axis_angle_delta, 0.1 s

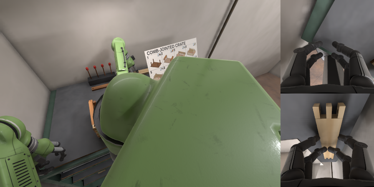R 215 -803 45, -35 -22 -91, 53 -85 0, 45, tips 18 -26 146, 18 36 146, -18 8 143, -18 -8 143. L 419 -140 44, 0 0 -100, -42 -91 0, 24, tips 18 20 147, 18 -20 146, -18 -20 147, -18 20 146. Base. Head -80 46. Camera 46 -83 573, 12 -68 -72, -99 -17 0

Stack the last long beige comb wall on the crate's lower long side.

right position: 1.3 1.0 0.0; rotation: 0.95 0.02 -0.32 0.2; gripper: 3.1; thumb: 0.0 0.7 -0.2; index: 0.0 -1.1 -0.2; middle: 0.0 0.0 0.0; ring: 0.0 0.0 0.0
left position: 0.0 0.0 0.0; gripper: 2.4; index: 0.0 0.1 0.0; middle: 0.0 0.0 0.0; ring: 0.0 0.0 0.0
base: 0.0 0.0 0.0
